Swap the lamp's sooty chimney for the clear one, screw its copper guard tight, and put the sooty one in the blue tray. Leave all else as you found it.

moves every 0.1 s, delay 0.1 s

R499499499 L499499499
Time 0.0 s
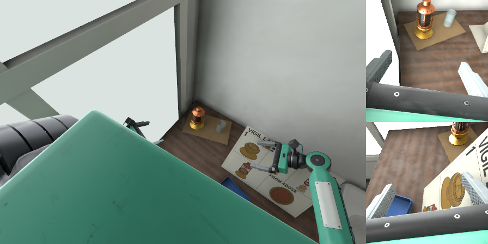C556 R580669320426555538545499589110e602640208 L467662345565554553561505421110e420634224

R498497500 L506495501499501500500
R497494500500499498500 L517489504498502500500
R497492500 L528483509497504500500
R497491501500499498500 L537478512496505501500
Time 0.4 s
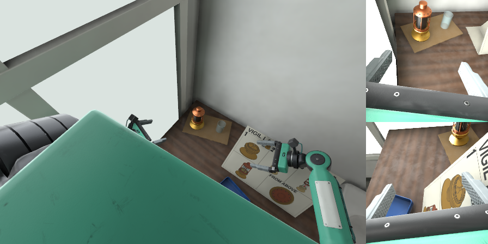C556 R579667320427557538544498590110e603640209 L473659347566556550559503419110e421636226

R495490501499499498500 L540474514496505501500
R495489501499499497500 L539472515496505501500
R495488501500498497500 L538471516496505500500
R494486501500498497500 L538471518496505500500
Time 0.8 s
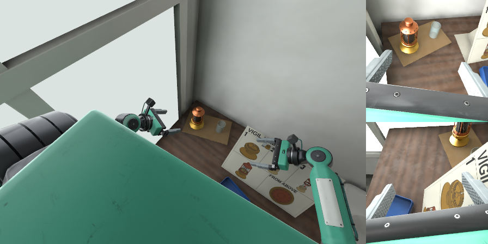C556 R577663321428560536543497590110e604639209 L490648353568560542553499415110e427645243

R493485502499498497500 L538472518497504500500
R494485503499498497500 L538472518497504500500
R495486503499498497500 L540473516497504500500
R496487503500498496500 L542475513498504500500
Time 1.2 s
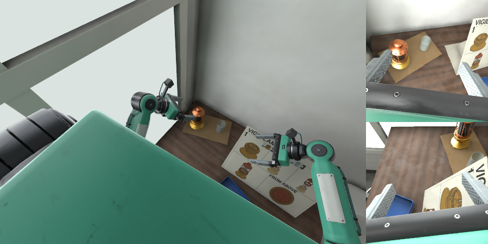C556 R575657322430563533540497592110e606638212 L507636362571562534547495412110e438651266

R496487503500498496500 L544479509499503499500
R496486503499499497500 L547482505499503499500
R496487503499499497500 L549488500500503499500e544496514
R497489503500499497500 L550494496500502498500e548495500
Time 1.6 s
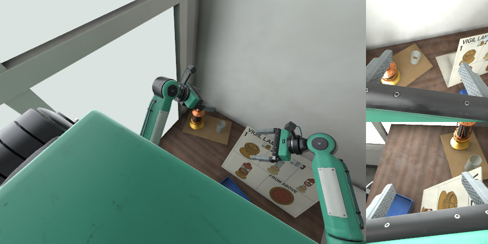C556 R574652324433568531538496592110e608636216 L527628366573562530543492410110e453651282

R498491502500499497500 L549499493501501498500
R498493501499499498500 L546505492502501498500
R498493502500499498500 L537507493502501498500
R498493503500499498500 L525507494501501498500
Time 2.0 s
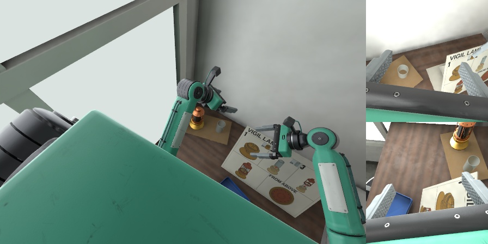C556 R573648325435570529536495593110e609635220 L549629363575560529541492409110e470649280

R498495502 L513505496
hold
L499500499
hold
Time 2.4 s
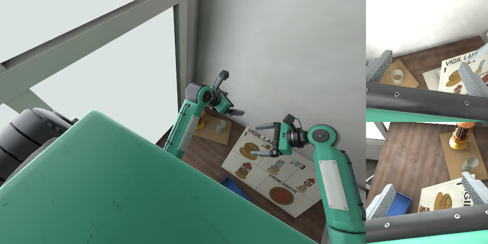C556 R573647326436571529535494593110e609634221 L554630362576559529540493409110e473649278

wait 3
R498499499 L497498499
hold
R498498499
hold
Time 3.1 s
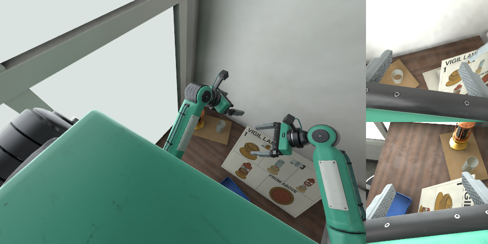C556 R572647326436571529536494593110e609634221 L554630362576559529540492409110e473649278

hold
Le497500504
Le490502510
Le486502513
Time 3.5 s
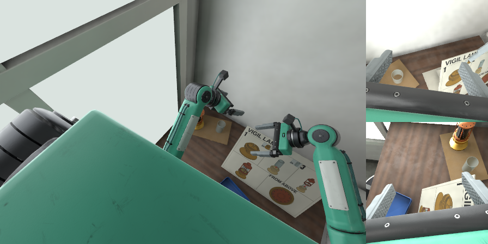C556 R572647326436571529536494593110e609634221 L554630362576559529540492409110e472649278

hold
hold
hold
hold
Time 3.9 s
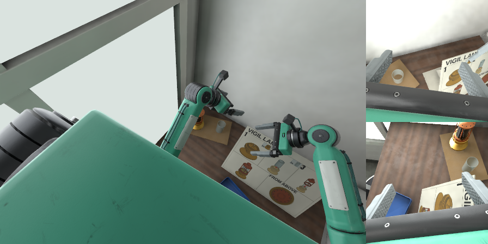C556 R572647326436571529536494593110e610634221 L554630362576559529540493409110e469649281

B499502507
B495506522
B491511539
B488515551
